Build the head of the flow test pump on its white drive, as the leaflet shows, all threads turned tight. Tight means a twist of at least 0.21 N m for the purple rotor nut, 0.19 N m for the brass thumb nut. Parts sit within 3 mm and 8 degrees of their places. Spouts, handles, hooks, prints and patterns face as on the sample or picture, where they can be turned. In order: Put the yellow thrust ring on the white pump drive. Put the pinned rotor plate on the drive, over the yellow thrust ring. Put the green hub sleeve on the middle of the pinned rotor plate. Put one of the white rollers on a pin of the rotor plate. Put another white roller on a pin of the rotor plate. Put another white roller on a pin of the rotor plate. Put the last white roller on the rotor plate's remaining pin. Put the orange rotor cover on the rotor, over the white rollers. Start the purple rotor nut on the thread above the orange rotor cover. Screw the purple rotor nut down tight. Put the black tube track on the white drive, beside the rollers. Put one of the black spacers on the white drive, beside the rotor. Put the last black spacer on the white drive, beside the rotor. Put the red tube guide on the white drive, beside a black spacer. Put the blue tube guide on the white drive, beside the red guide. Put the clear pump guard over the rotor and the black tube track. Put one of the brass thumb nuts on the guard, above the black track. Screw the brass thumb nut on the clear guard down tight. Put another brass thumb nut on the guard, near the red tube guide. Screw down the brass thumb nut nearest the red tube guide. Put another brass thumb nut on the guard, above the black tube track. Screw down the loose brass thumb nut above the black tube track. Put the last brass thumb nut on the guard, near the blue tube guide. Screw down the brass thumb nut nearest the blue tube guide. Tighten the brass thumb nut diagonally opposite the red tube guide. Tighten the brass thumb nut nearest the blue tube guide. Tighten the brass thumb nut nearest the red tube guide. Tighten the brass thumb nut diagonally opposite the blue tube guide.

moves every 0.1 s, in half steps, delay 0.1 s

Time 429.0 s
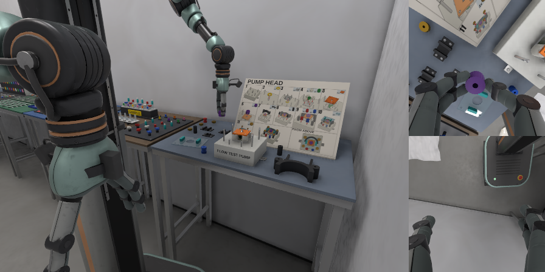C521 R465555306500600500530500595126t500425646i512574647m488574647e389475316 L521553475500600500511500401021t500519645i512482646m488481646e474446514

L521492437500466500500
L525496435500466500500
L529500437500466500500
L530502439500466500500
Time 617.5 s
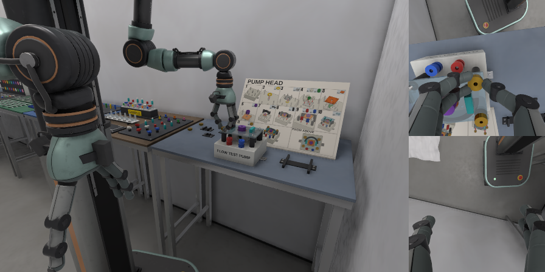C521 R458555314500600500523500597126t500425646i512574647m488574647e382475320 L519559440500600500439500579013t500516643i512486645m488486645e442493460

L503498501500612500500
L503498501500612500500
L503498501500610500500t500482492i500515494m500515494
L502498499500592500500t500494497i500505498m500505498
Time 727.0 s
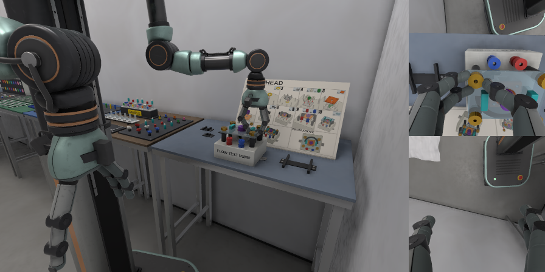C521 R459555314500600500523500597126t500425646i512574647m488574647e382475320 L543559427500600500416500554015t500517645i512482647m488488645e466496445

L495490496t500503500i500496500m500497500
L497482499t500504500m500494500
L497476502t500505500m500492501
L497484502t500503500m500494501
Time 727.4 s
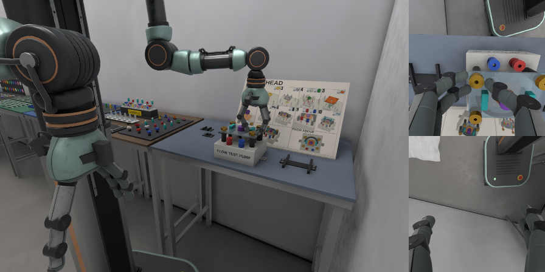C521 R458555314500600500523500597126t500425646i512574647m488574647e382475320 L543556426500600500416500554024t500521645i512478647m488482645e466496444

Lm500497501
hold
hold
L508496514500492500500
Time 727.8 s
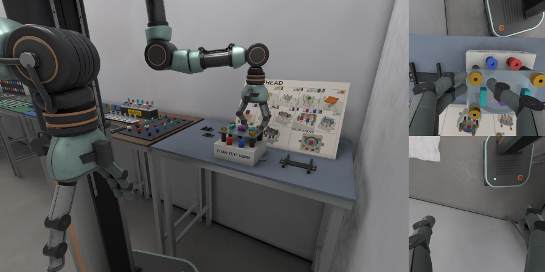C521 R458555314500600500523500597126t500425646i512574647m488574647e382475320 L543555426500600500416500554029t500524645i512477647m488478646e465496444

L517492529500482500500
L523492540500474500500
L526496545500470500500
L528498549500468500500
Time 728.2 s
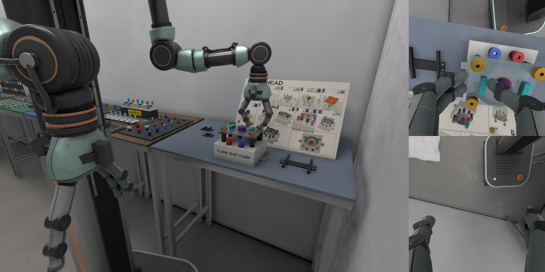C521 R458555314500600500523500597126t500425646i512574647m488574647e382475320 L547554434500600500407500538029t500524645i512477647m488478646e470496452

L528500544500470500500
L523502540500472500500
L519502533499478498500
L509502520499488498500
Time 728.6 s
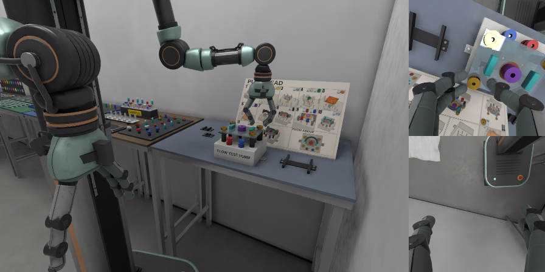C521 R459555314500600500523500597126t500425646i512574647m488574647e382475320 L553555442500600500402500518029t500524645i512477647m488478646e475494460

L501500506500496500500
hold
hold
hold
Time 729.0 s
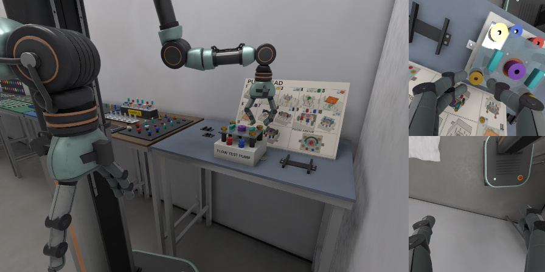C521 R458555314500600500523500597126t500425646i512574647m488574647e382475320 L553555443500600500401500516029t500524645i512477647m488478646e476494460

hold
hold
L497498499
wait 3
L498506501i500501499
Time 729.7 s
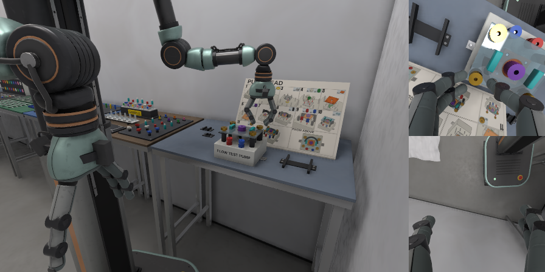C521 R458555314500600500523500597126t500425646i512574647m488574647e382475320 L553555443500600500401500517029t500524645i512477647m488478646e476494460

L498512501
L498516501
L498516501t500497500i500504500m500504500
L498512501t500496500
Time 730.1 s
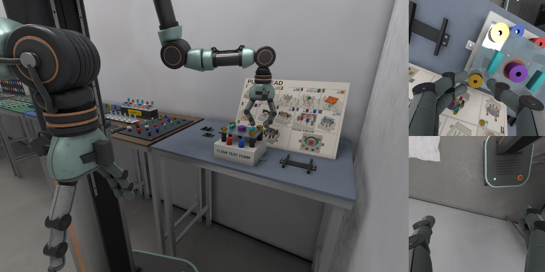C521 R458555314500600500523500597126t500425646i512574647m488574647e382475320 L553558443500600500401500517028t500524645i512479646m488478646e476494460

Lt500496500i500504500m500505500
L499500498t500496500i500504500m500505500
Lt500496500i500504500
Lt500496500i500504500m500499500
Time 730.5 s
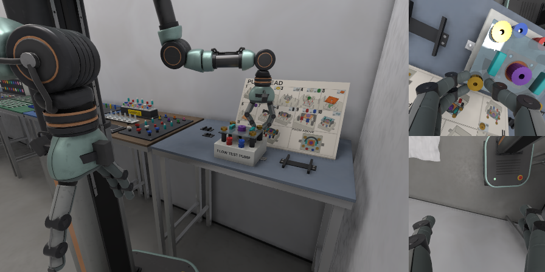C521 R458555314500600500523500597126t500425646i512574647m488574647e382475320 L553559443500600500401500517018t500519645i512483646m488483647e476494459

L497500499500502500500t500501500i500504500m500499500
L497500499500504500500t500495498i500503499m500505498
L497500499500508500500t500485494i500510496m500514495
L498498501500520500500t500479491i500514494m500518493
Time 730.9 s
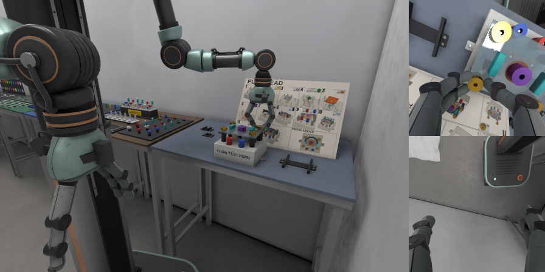C521 R458555314500600500523500597126t500425646i512574647m488574647e382475320 L553559443500600500402500519016t500517645i512486646m488483646e476494459

L498498501500532500500t500481491
L498498501500536500500i500514494
L498498501500538500500
L498498501500538500500m500517494
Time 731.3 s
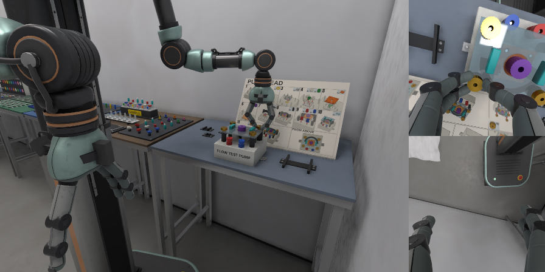C521 R458555314500600500523500597126t500425646i512574647m488574647e382475320 L553559443500600500409500541013t500515645i512487646m488484646e476494459

L498498501500538500500
L498498501500538500500t500479490i500516493m500519493
L498498501500538500500t500476488i500518492m500521491
L497498499500538500500t500474486i500520491m500523490
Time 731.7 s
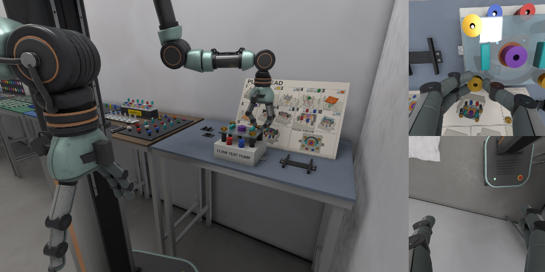C521 R459555314500600500523500597126t500425646i512574647m488574647e382475320 L553559443500600500424500565013t500515645i512487646m488485646e475494460

L497498499500538500500
L497498499498538501500m500522490
L497498499498536501500
L497498499500524500500
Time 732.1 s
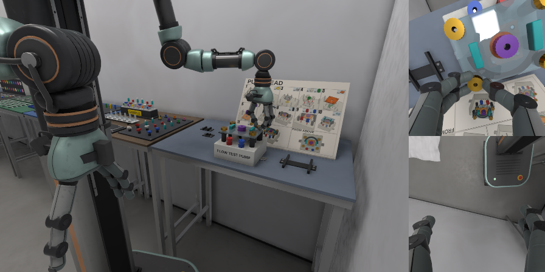C521 R459555314500600500523500597126t500425646i512574647m488574647e382475320 L553559443500600500444500583012t500515645i512487646m488485646e476494460

hold
hold
L497498499500512500500
L497498499500524500500
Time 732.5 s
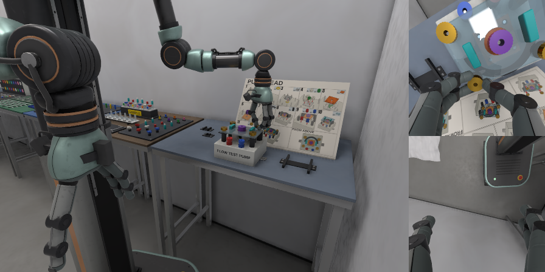C521 R459555314500600500523500597126t500425646i512574647m488574647e382475320 L553559443500600500452500587012t500515644i512487646m488485646e475494460

L497498499500528500500
L497498499500526500500
L497498499500518500500
hold
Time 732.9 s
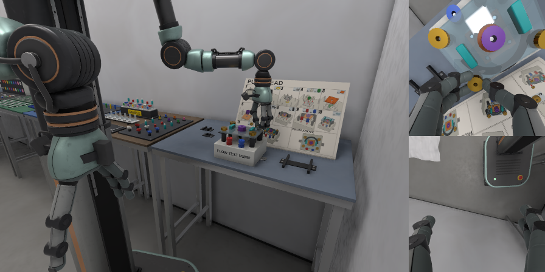C521 R459555314500600500523500597126t500425646i512574647m488574647e382475320 L553559443500600500468500595012t500515645i512487646m488485646e476494460

hold
L497496499500512500500
L497496499500524500500
L497498499500528500500
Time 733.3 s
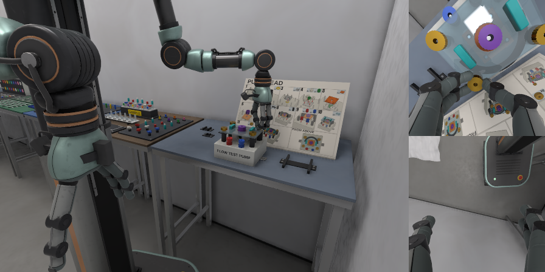C521 R459555314500600500523500597126t500425646i512574647m488574647e382475320 L553559443500600500475500597012t500515645i512486646m488485646e475494460

L497498499500528500500
L497496499500518500500
hold
hold
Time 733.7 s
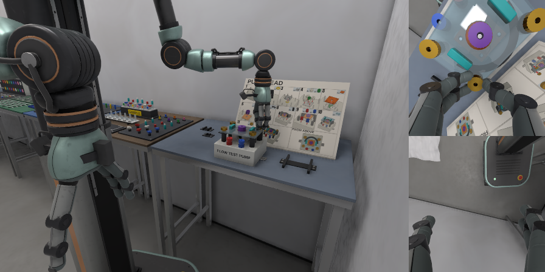C521 R459555314500600500523500597126t500425646i512574647m488574647e382475320 L553559443500600500489500599012t500515645i512486646m488485646e476494460

L497498499t500480490i500516493m500516493
L499498498t500493497i500506498m500506498
Lt500501500i500499500m500499500
Lt500502500i500498500m500498500
L498498501t500502500i500497500m500496500
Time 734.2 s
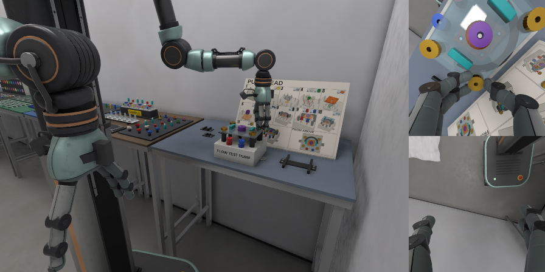C521 R458555314500600500523500597126t500425646i512574647m488574647e382475320 L553559443500600500490500599017t500518645i512485646m488484646e476494460

Lt500502500i500496500m500496500
Lt500502500
hold
Li500498500m500499500
L499498503t500501500i500498500m500499500
Lt500501500
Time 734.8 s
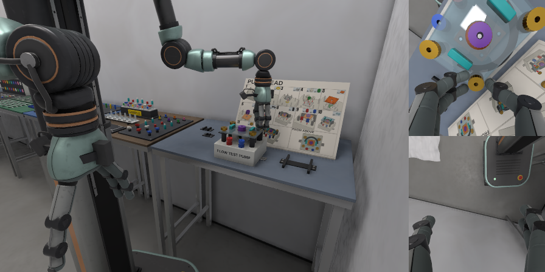C521 R458555314500600500523500597126t500425646i512574647m488574647e382475320 L553559443500600500490500600024t500521645i512480646m488480646e476494460

hold
Lt500501500i500499500
hold
L498498501500480500500
L498498501500446500500
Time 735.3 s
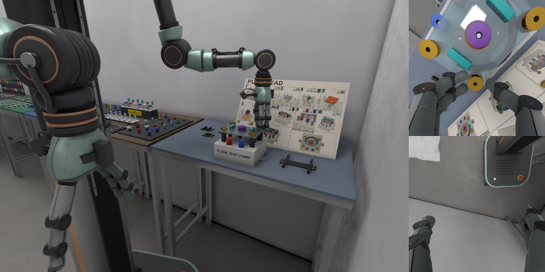C521 R458555314500600500523500597126t500425646i512574647m488574647e382475320 L553559443500600500484500599026t500522645i512479646m488479646e476494460

L497498499500422500500
L497498499500412500500
L497498499500412500500
L497498499500412500500
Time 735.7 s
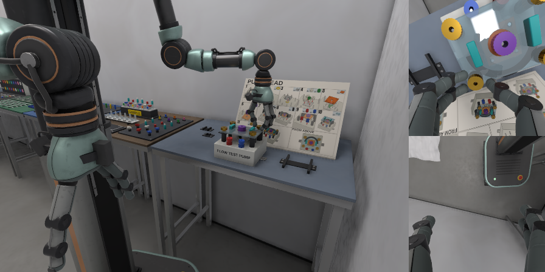C521 R458555314500600500523500597126t500425646i512574647m488574647e382475320 L553559443500600500430500571026t500522645i512479646m488479646e476494460

L497500499500414500500t500496500i500504500m500505500
L497500499500414500500
L497498499500434500500t500496500i500504500m500505500
L499498498500466500500t500496500i500505500m500505500
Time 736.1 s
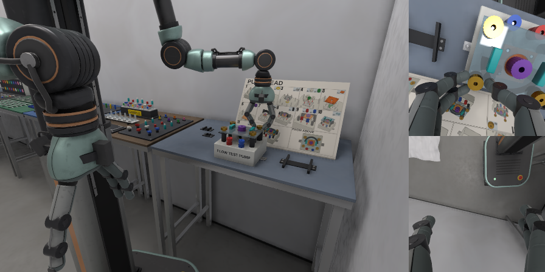C521 R458555314500600500523500597126t500425646i512574647m488574647e382475320 L553559443500600500402500520019t500519645i512482646m488483647e476494460

L499498498t500498500m500501500
L497498499500502500500t500495498i500503499m500504498
L497500499500504500500t500484493i500511496m500513495
L497500499500506500500t500475488i500518492m500520492
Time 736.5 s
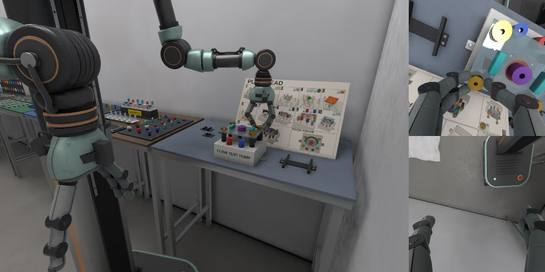C521 R459555314500600500523500597126t500425646i512574647m488574647e382475320 L553559443500600500402500518016t500517645i512484646m488484646e476494460

L497498499500514500500t500477489m500519492
L497498499500526500500t500476488i500519492m500520491
L497498499500534500500t500474486i500521491m500522490
L500498500500536500500i500520491
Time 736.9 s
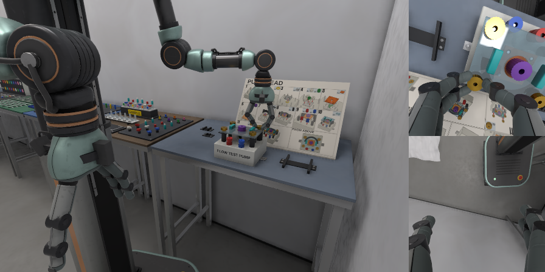C521 R459555314500600500523500597126t500425646i512574647m488574647e382475320 L553559443500600500406500534013t500515644i512486646m488485646e476494459

L499496498500528500500m500522490
L497496499499514498500
hold
hold
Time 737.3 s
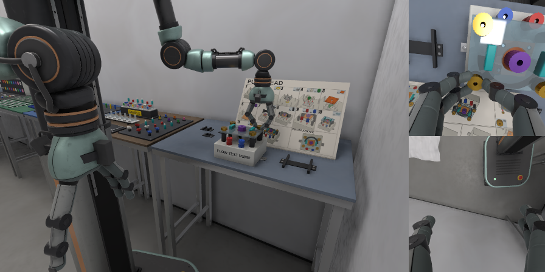C521 R459555314500600500523500597126t500425646i512574647m488574647e382475320 L553559443500600500411500546012t500515644i512485646m488487646e475494460

L496496498500512500500
L497496499500524500500
L497496499500528500500
L496496498500526500500m500519491
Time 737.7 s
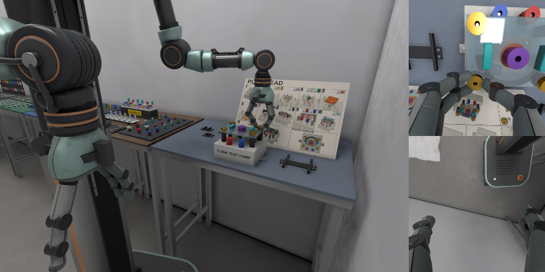C521 R459555314500600500523500597126t500425646i512574647m488574647e382475320 L553559443500600500418500557012t500515644i512485646m488487646e475494460

L496496498500518500500
Li500522490
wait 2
Lt500487494i500512495m500509496
L499496498498500501500t500499500i500501500m500501500
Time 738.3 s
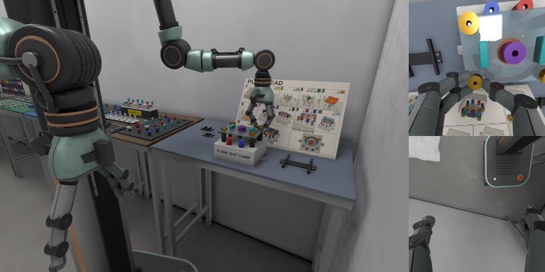C521 R459555314500600500523500597126t500425646i512574647m488574647e382475320 L553559444500600500422500563012t500515644i512484646m488487646e475494460

Lt500501500i500499500m500499500
L496496498500500500500t500502500i500498500m500497500
L496494498t500503500i500497500m500496500
L497490499t500504500i500496500m500493500
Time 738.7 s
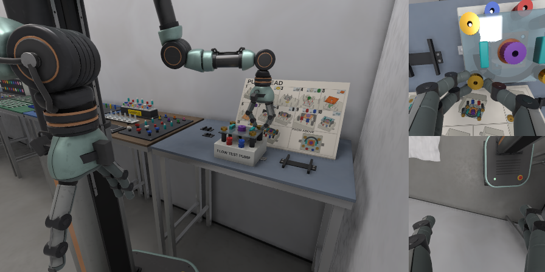C521 R459555314500600500523500597126t500425646i512574647m488574647e382475320 L553559443500600500422500562019t500519645i512481646m488484646e476494460

L497482499t500505500m500493500
L498476501t500503500m500494500
L498482501m500498500
hold
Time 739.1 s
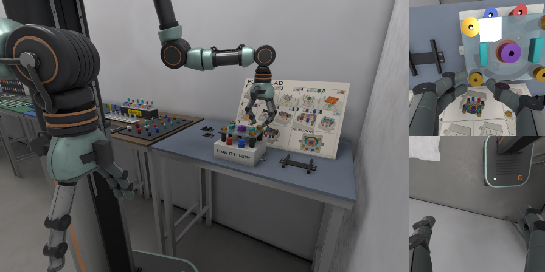C521 R458555314500600500523500597126t500425646i512574647m488574647e382475320 L553555443500600500422500562028t500523645i512478646m488477646e476494461

hold
hold
L489496485500494500500
L477494465500488500500
L464494442500480500500
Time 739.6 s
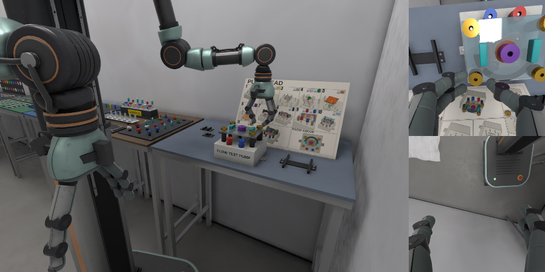C521 R459555314500600500523500597126t500425646i512574647m488574647e382475320 L552555441500600500420500560028t500523645i512478647m488477646e473495458

L457496430500478500500
L460498438500480500500
L471502454500478500500
L484502477500446500500
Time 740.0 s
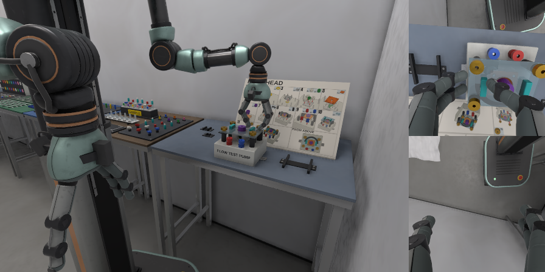C521 R458555314500600500523500597126t500425646i512574647m488574647e382475320 L544554427500600500412500547028t500523645i512478647m488477646e466496445

L494502494500410500500
L499500503500394500500
L499500503500396500500
L501498502500434500500
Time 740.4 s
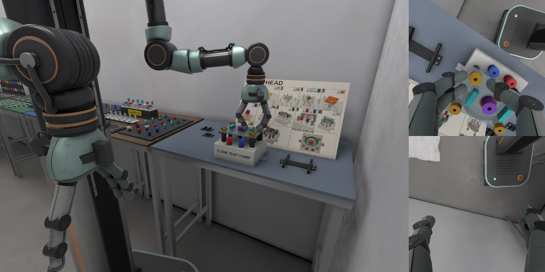C521 R458555314500600500523500597126t500425646i512574647m488574647e382475320 L543555426500600500401500484028t500523645i512478647m488477646e465496444

L500498500500476500500
L498498501500496500500
hold
hold
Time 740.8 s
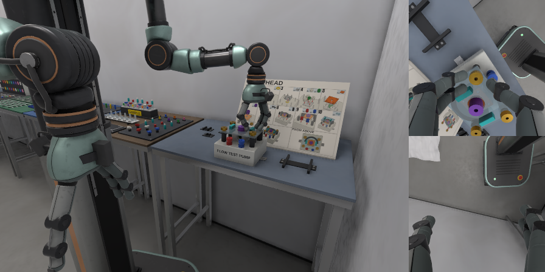C521 R458555314500600500523500597126t500425646i512574647m488574647e382475320 L543555426500600500407500464028t500523645i512478647m488477646e466496444

L498506501t500501500
L498512501t500497500i500503500m500502500
L498516501t500501500i500500501m500499500
L498516501t500496499i500504499m500503499
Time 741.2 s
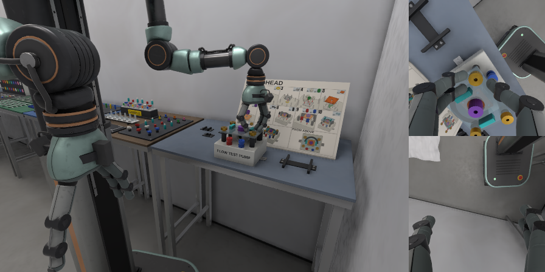C521 R458555314500600500523500597126t500425646i512574647m488574647e382475320 L543557426500600500406500465026t500522645i512479647m488478646e466496444

L500510500t500498501i500503500m500502501
L498506501t500497501i500506500m500504501
L500502500t500497501m500504501
L500500500500502500500t500495500i500502500m500505500
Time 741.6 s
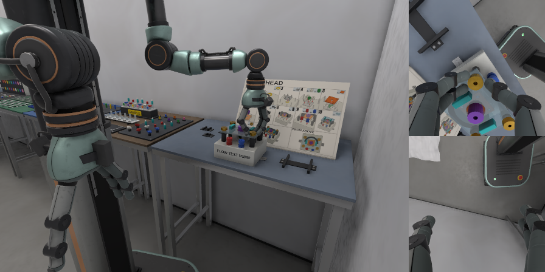C521 R458555314500600500523500597126t500425646i512574647m488574647e382475320 L543559426500600500406500465021t500520646i512482647m488481647e466496444

Lt500495500i500500499m500506500
L497498499500502500500t500500499m500506500
L500498500500504500500t500489496i500510497m500508497
L500500500500508500500t500478489i500518493m500516492
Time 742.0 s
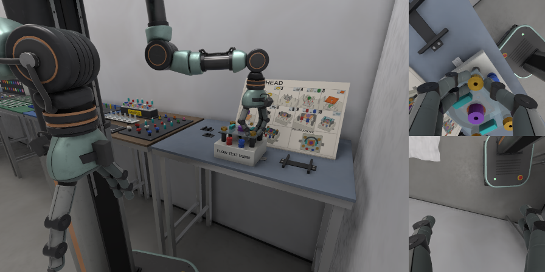C521 R458555314500600500523500597126t500425646i512574647m488574647e382475320 L543559425500600500406500466018t500518646i512483646m488483648e466496444

L498500501500520500500t500474487i500521492m500520490
L498498501499530498500i500519492
L498498501499536498500t500474487i500519492m500520491
L498498501500538500500t500473485i500520491m500521490
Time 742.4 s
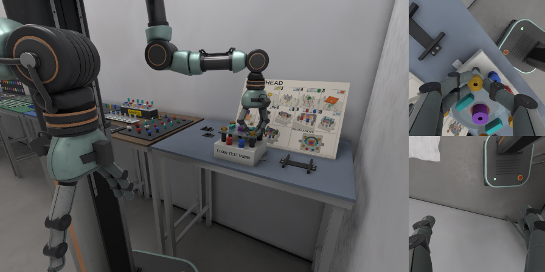C521 R458555314500600500523500597126t500425646i512574647m488574647e382475320 L543559425500600500402500483013t500516645i512486646m488485646e465496444

L498496501500538500500m500521490
L500496500500538500500i500521491
L499498498500538500500t500474486i500522490
L499498498500538500500
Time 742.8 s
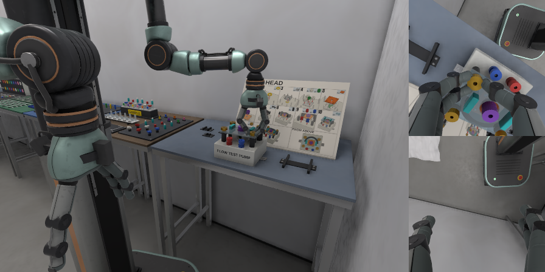C521 R459555314500600500523500597126t500425646i512574647m488574647e382475320 L543559426500600500401500511012t500515644i512485646m488487646e465496444

L499496498498538501500
L498498497498540501500i500524489m500518491
L499498494500540500500
L496498493500538500500i500527488m500514493
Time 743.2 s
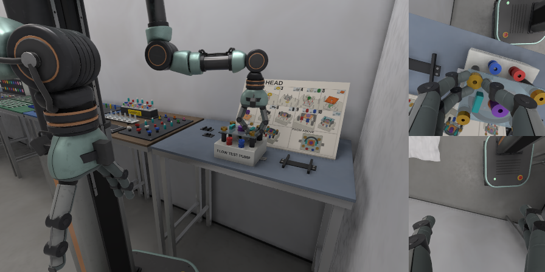C521 R459555315500600500523500597126t500425646i512574647m488574647e382475320 L543559427500600500408500538011t500515644i512483647m488491644e466496445

L495498491500524500500m500511495
hold
hold
L493498492499512503500
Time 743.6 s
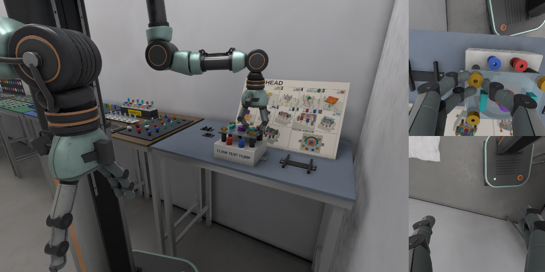C521 R459555315500600500523500597126t500425646i512574647m488574647e382475320 L543559427501600500414500551010t500515644i512483647m488493644e466496445

L493498492499524503500i500528487m500508496
L493498492500528500500
L492498491500526500500
L491498492498518501500i500530486m500506497
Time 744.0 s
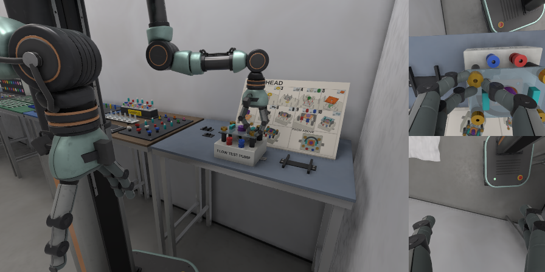C521 R459555315500600500523500597126t500425646i512574647m488574647e382475320 L543559427501600500423500563009t500514644i512482647m488495643e466496445

Lt500474486m500500501
hold
hold
L493500492t500486494i500517494
L493500492501500502500t500501500i500501500m500500499
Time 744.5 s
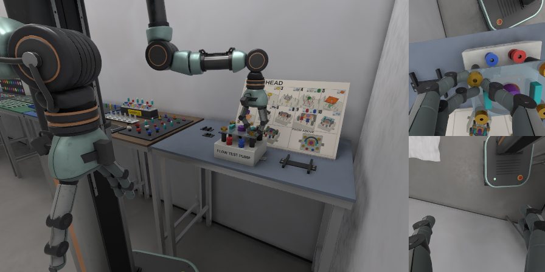C521 R459555314500600500523500597126t500425646i512574647m488574647e382475320 L543559427501600500426501567008t500514644i512481647m488498642e466496445

Lt500502500i500499500m500498500
Lt500502500i500498500m500497500
Lt500503500i500497500m500495501
Lt500504500i500496499m500487503
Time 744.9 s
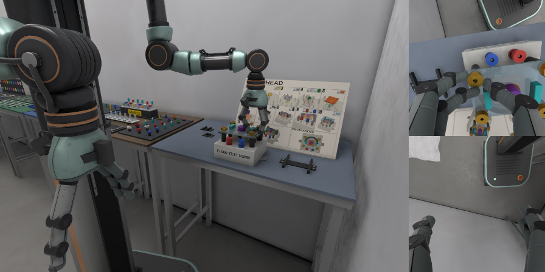C521 R459555314500600500523500597126t500425646i512574647m488574647e382475320 L543559427501600501426500567013t500518645i512478648m488498641e466496445

L494498494498498501500t500505500i500498499m500481505
L493498492498470501500t500503500i500501499m500477506
L493500492498432501500m500475507
L495504491498410501500t500501501m500476506
